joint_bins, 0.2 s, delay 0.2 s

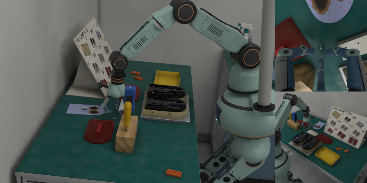R joints -17 46 83 -3 44 162, 539 170 37, 0 0 -100, -80 -60 0, 30, tips 0 -27 133, 19 10 133, -18 10 133. Torso joints 275. Base. Camera 321 1789 871, 7 -91 -40, -99 -10 6

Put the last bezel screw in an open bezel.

128 128 128 128 128 128 35 128 130 126 124 127 126 132 126 125 128 128 128 128
